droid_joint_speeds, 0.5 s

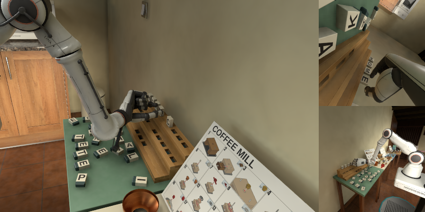R joints 7 50 110 -23 -90 -41, 779 97 137, 99 6 -9, -6 99 8, 20, tips 22 38 176, 21 95 179, 9 64 89, -14 61 79, -31 59 73. Torso joints 518. Base. Camera 424 -747 620, 36 81 -46, 93 -36 8

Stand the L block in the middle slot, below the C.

[0.17, -0.48, 0.15, -1.12, 0.84, 0.74, 0.85, 0.000, 0.000, 0.000, 0.000, 0.001, -0.002, 0.000, -0.004, 0.029, 0.001, -0.012, 0.024, 0.000, -0.006, 0.020, 0.000, 0.000, 0.000, 0.000]
